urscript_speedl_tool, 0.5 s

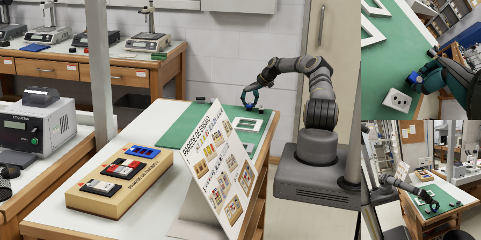R 311 756 2041, 0 100 1, -95 0 32, 21, tips 13 22 105, 18 56 106, 3 56 106. Base. Camera 793, 0 38 93, 100 0 0

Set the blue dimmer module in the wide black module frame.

speedl(in_tool([0.001, 0.001, -0.004, 0.00, 0.00, 0.00]), a=5)
rq_move(241)
set_thumb([0.002, 0.017, -0.005])
set_index([0.000, -0.008, -0.004])
set_middle([0.000, -0.005, -0.003])
set_base([0.000, 0.000, 0.000])
